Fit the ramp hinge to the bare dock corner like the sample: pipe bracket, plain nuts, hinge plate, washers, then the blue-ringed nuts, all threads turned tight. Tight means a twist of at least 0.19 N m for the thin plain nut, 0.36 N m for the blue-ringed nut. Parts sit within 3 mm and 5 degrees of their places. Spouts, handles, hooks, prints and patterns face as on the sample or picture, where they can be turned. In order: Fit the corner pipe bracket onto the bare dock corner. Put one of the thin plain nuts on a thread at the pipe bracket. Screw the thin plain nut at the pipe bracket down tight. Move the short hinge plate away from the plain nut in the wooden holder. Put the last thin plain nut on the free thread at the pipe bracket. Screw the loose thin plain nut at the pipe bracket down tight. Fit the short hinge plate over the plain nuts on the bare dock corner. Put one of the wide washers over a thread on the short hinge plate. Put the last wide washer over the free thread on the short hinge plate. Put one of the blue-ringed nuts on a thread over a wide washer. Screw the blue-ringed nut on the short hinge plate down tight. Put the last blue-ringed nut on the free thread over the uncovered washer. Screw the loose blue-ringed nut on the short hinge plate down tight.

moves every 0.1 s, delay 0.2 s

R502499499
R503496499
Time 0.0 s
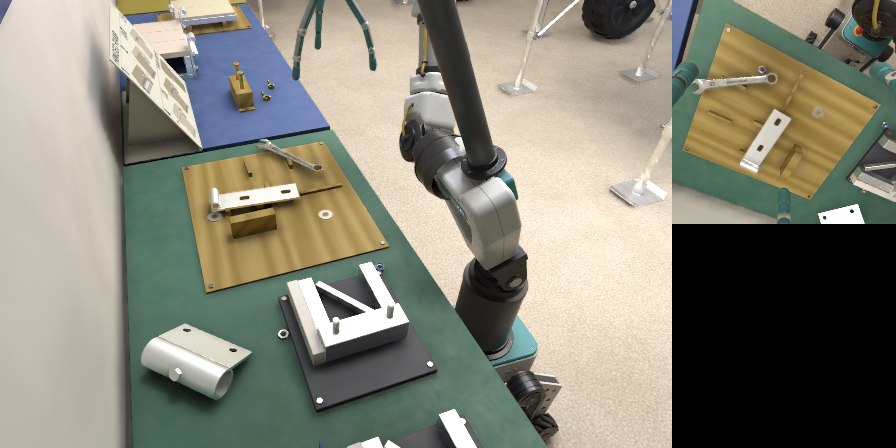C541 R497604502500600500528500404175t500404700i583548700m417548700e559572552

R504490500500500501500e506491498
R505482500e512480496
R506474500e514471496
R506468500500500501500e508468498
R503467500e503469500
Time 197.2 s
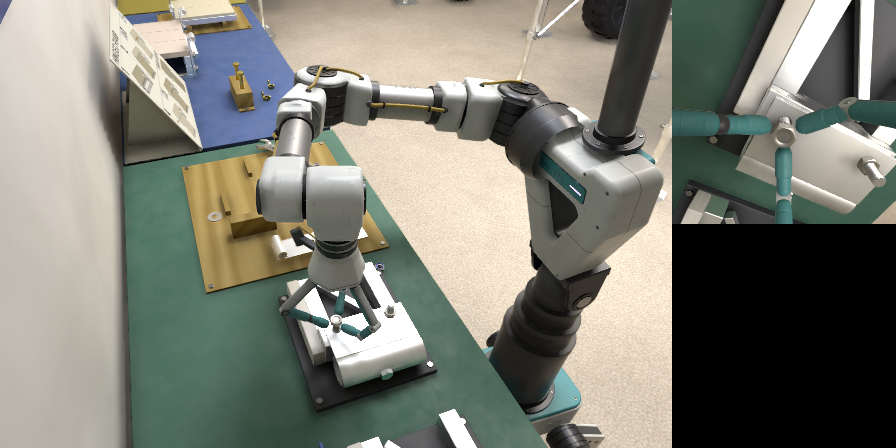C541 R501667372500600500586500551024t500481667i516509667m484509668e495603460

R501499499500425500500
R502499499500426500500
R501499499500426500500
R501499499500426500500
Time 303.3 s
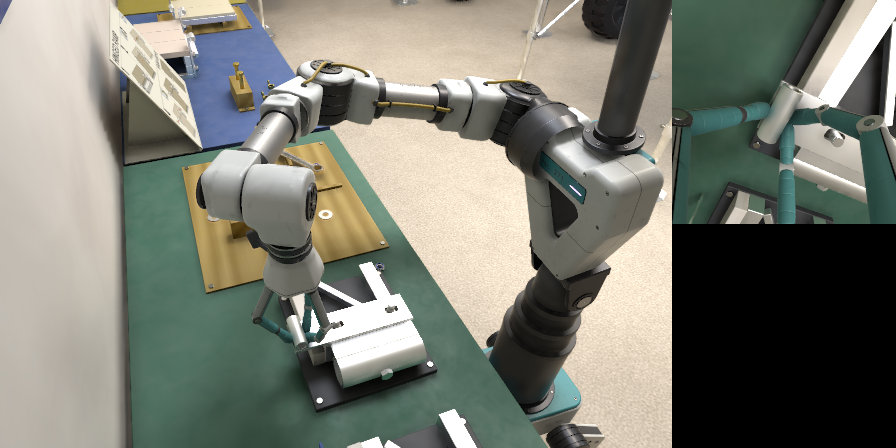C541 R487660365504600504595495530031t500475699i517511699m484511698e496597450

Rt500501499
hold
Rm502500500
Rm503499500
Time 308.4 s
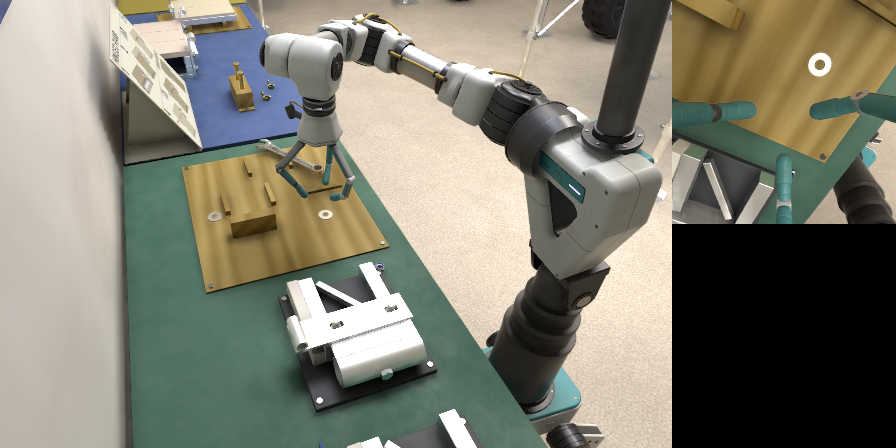C541 R494656453500600500596500528048t500469673i526515673m474515672e525604533

R503543522t500499499i500500499m499500499
R502534510t500503496i498499498m502499498e514508510
R502524504t500501495i500500496m500500496
R502512501t500500499i500500499m500500499
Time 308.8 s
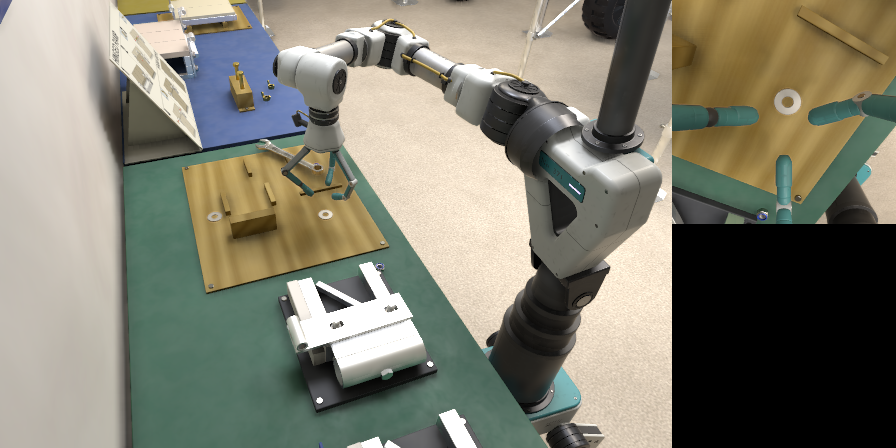C541 R495671463500600500596500528048t500469673i526515673m474515672e535610541

R502505500500501500500t500502499i497498498m503499498
Rt500499500i501501500m499501500
Rt500502498i498499498m502499498
Rt500504495i497498495m503498496
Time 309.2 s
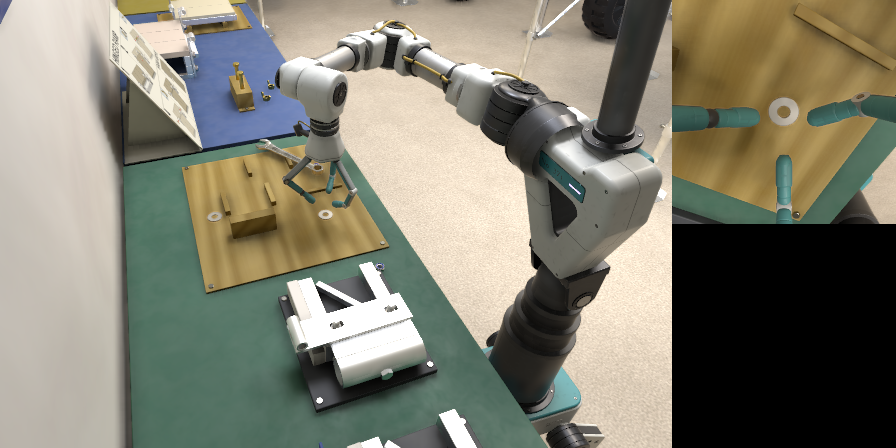C541 R495675464500600500596500528043t500471670i524514670m476514669e536610542

R501499500
R500505500t500500499i501500500m499500500
R500512500t500497502i503502502m497502502
R501522499
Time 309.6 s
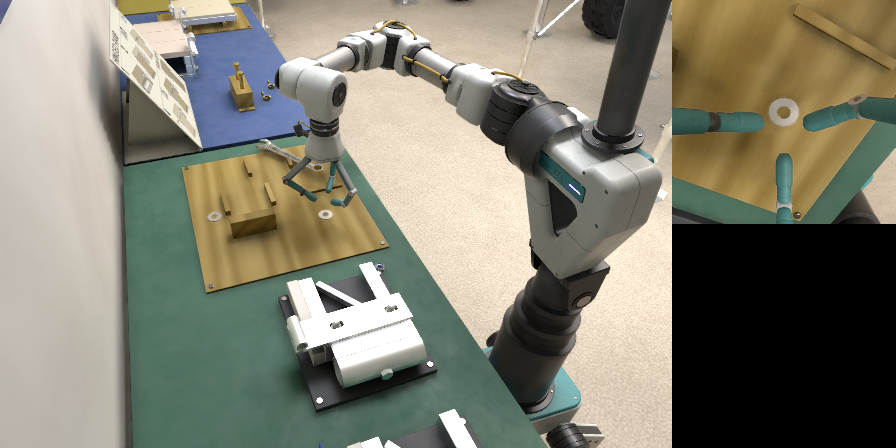C541 R495675464500600500596500527037t500475666i522512666m478513666e536610542

R501528499
R501526499
R501519499
hold
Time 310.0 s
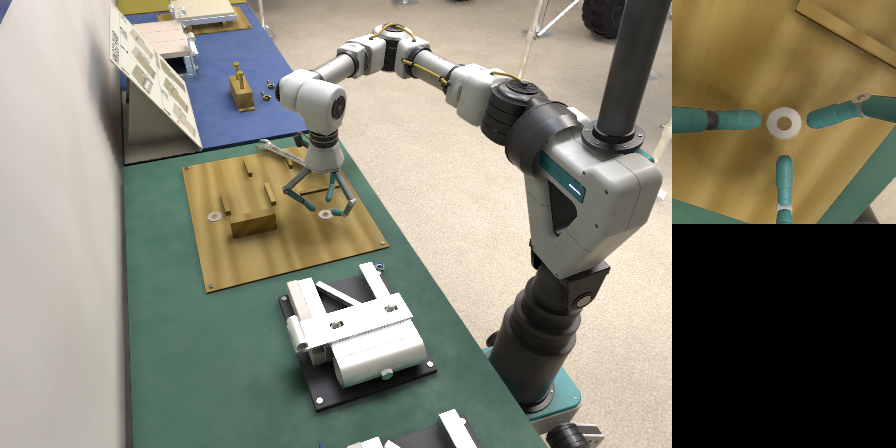C541 R495684464500600500596500527043t500472667i524514667m476514668e536612542

R501503499
hold
hold
Rt500505500i496497500m504497500
hold
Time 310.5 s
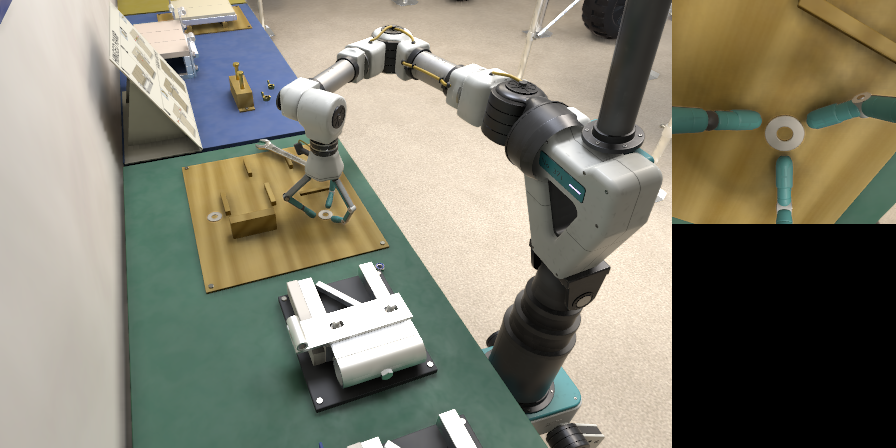C541 R495686464500600500596500527043t500472667i524514667m476514668e537613542

Ri496498500m504497500
Rt500504501i496498500m504498500
Rt500504501i496498500m505498500
Rt500504501i496498500m505498500
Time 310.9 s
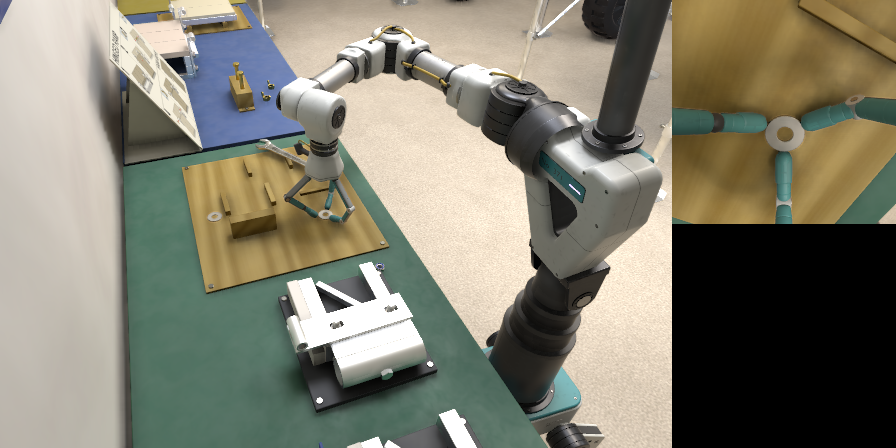C541 R495687464500600500596500527031t500478667i519511667m481511668e537613542

Rt500505500i500501500m499500500
Rt500501499i498499499m502499499
Rt500503498i495497498m505497497
Rt500502498m506497497
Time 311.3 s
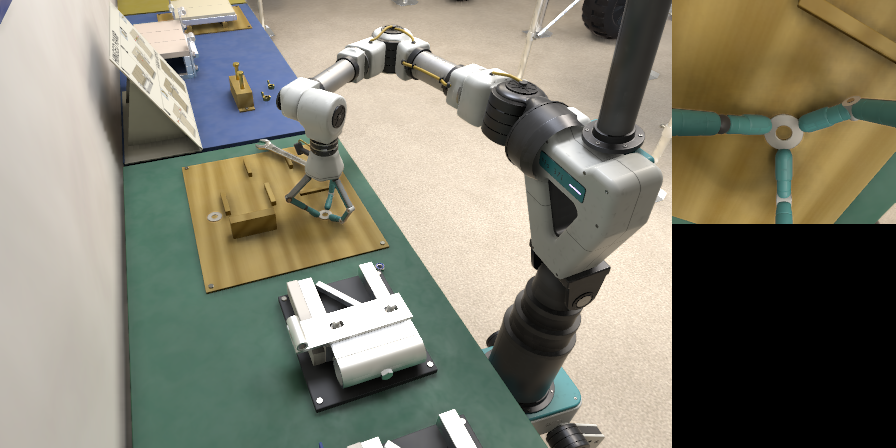C541 R495686464500600500596500527027t500483667i518511667m482510668e537613542

Ri495497498
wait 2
R501493499
R502486498
R502473496
R503461495
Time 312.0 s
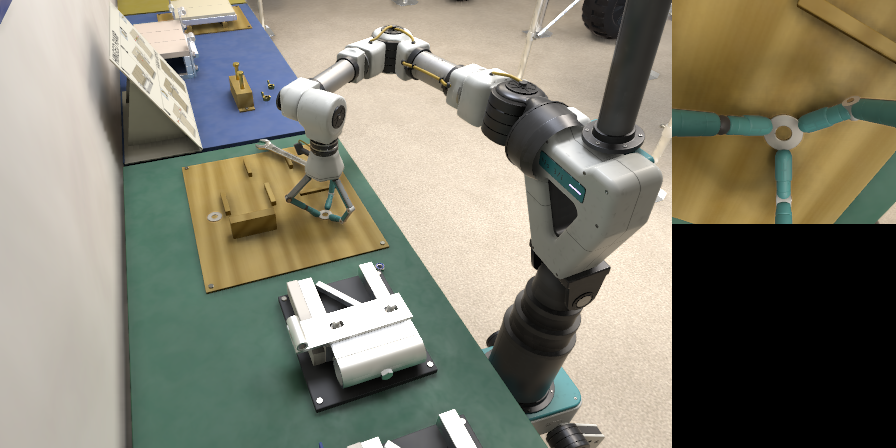C541 R495686464500600500596500527026t500482666i518510667m482510667e536613542

R503446492500499500500
R505437487
R510435474500498500500e479480483
R515442459500497500500e469477473
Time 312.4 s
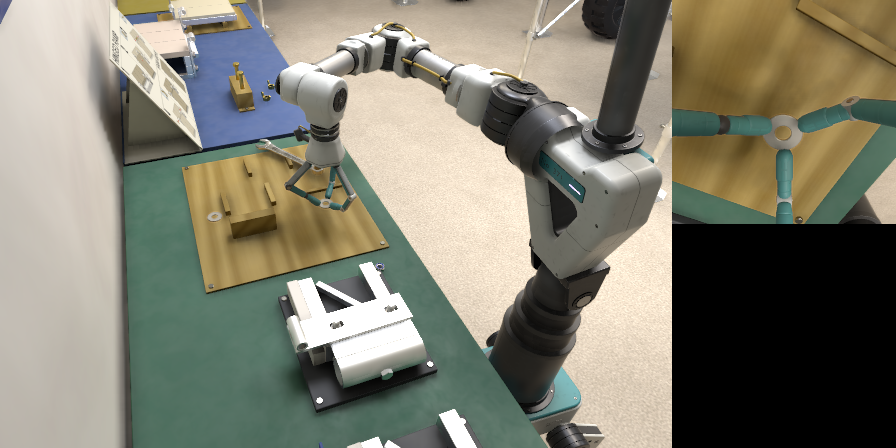C541 R495672462500600500596500528026t500482666i518510667m483510667e534609540

R521459443501497500500e460477463
R524477432501497500500m505496498e455480454
R526490426500497500500e454484446
R527496424500497500500e456486442
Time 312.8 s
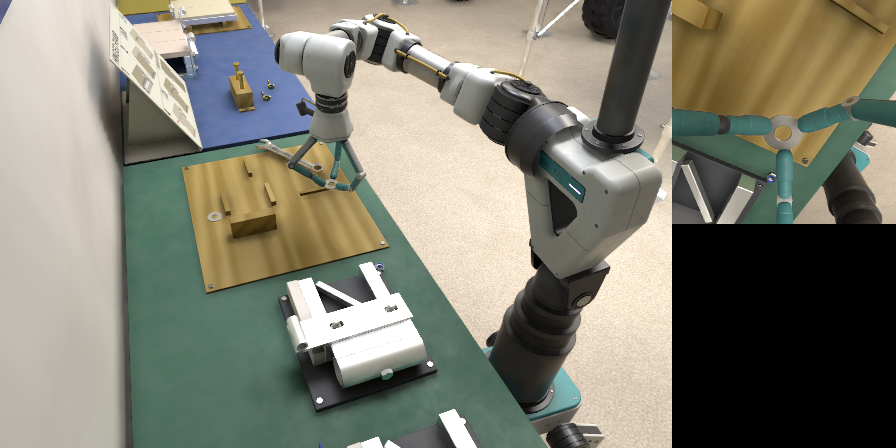C541 R501654448500600500595500531026t500482666i518510667m483510667e521601528

R528498424499497499500e460486437
R528499424499497499500
R527500424499497500500
R528500425499497500500
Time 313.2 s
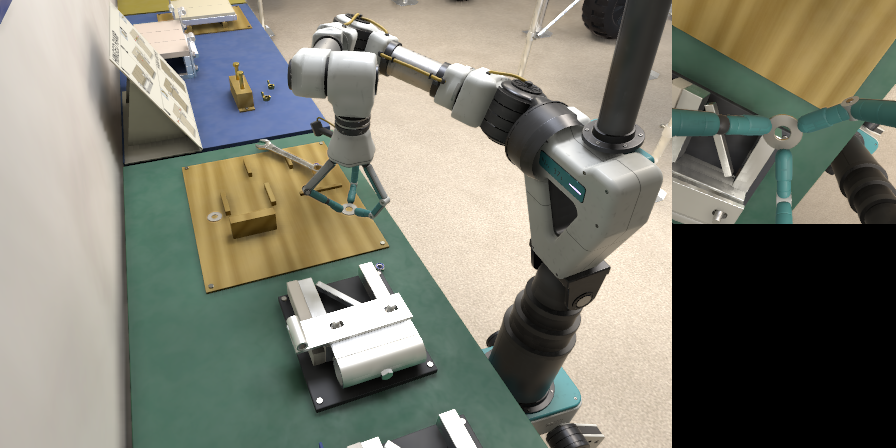C541 R510652422500600501594500534026t500482667i517510667m482510668e506595504

R527503426
R526508429499498500500e486493428
R522517441499498500500
R517523456499498500500
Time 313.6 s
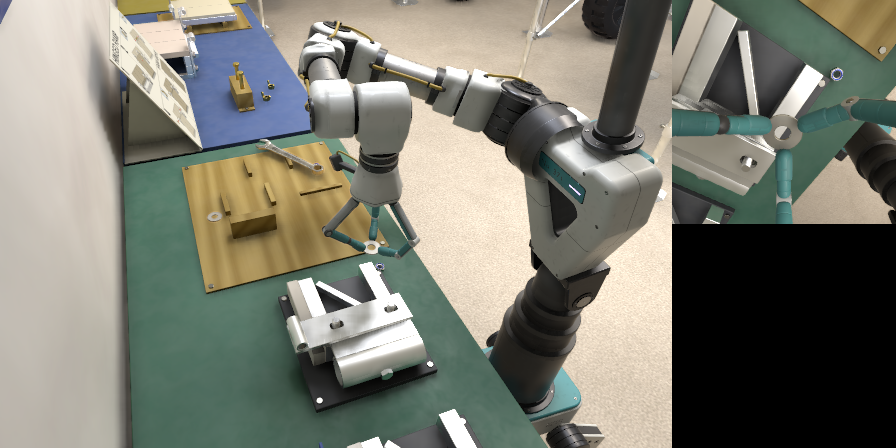C541 R519653396500600501593500537026t500482667i517510667m482510668e498591477

R511524474
R505520486m504495498
R503512494
R502505498
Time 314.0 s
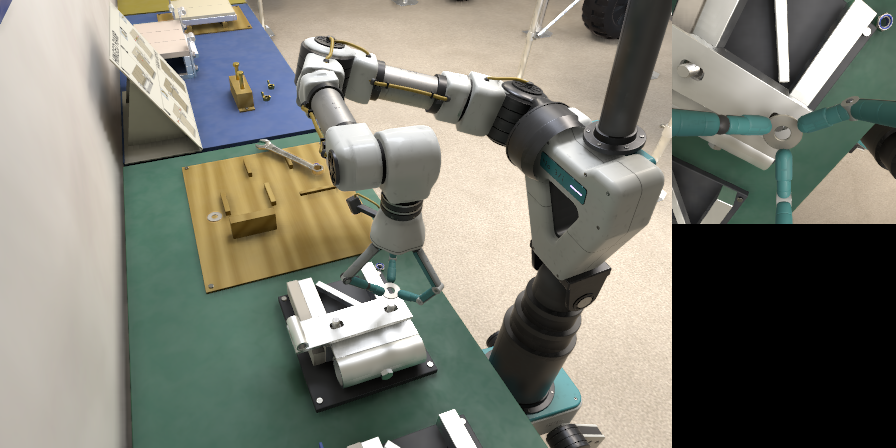C541 R525661381500600501592500539026t500482667i517510667m482510668e496593464

hold
hold
hold
R501501500m506497497
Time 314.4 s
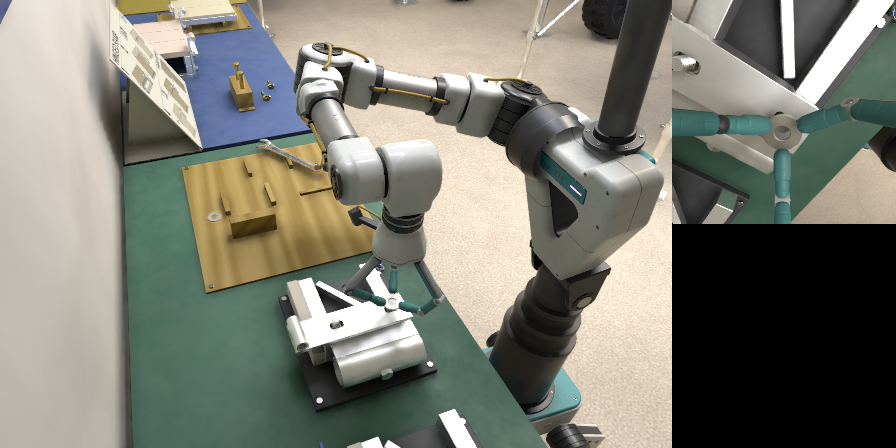C541 R525663380500600500592500539026t500481667i517510667m481509668e496594464

R502503500
R502505500
R501505500
R501505500
R501505499
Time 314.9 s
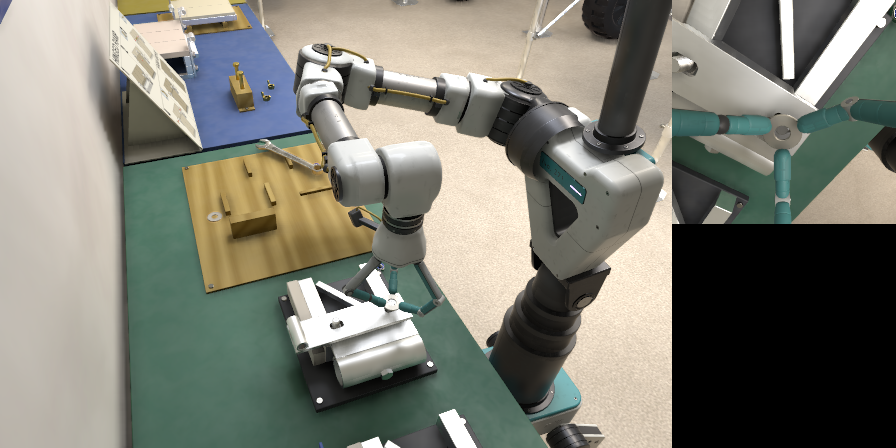C541 R525664380500600500592500539026t500481667i517510667m482509668e496595464

R501506499
R502506499
R502506499
R502505500
